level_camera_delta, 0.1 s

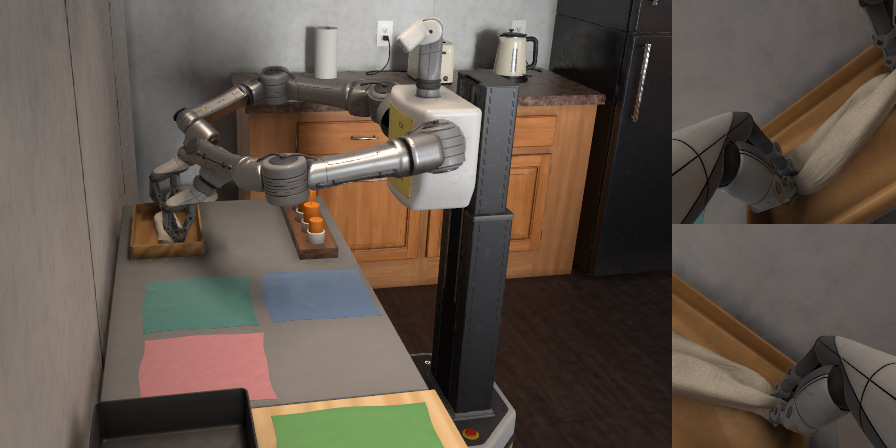R -478 806 2092, -6 100 -1, -98 -6 -21, 0, tips 17 40 135, 26 55 136, 9 55 135, -11 52 132. L -401 816 1897, -5 100 -1, 98 5 21, 0, tips 17 -42 134, 26 -53 136, 4 -50 134, -11 -51 131. Base. Camera 853, 1 38 93, 100 -3 0

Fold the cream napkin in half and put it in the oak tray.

R505500501500500500500t506543477i493475487m497488493r500500500 L505502500500500500500t506460478i493524488m501510494r500499500 B500500500
